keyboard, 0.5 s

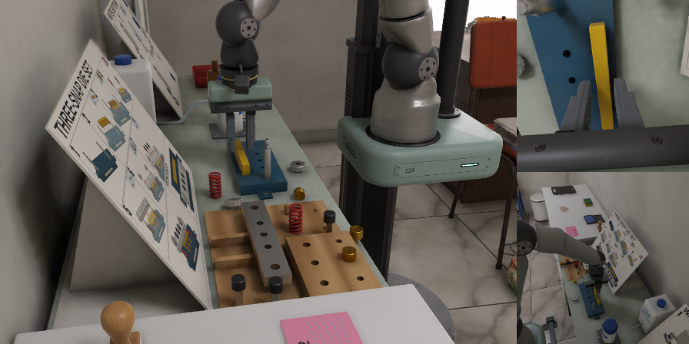R -38 392 936, -1 100 2, -99 0 -17, 22. Camera 421, -1 43 90, 100 1 0

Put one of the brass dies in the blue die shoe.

> d40 r57 s47 i15 e4 j2 z12
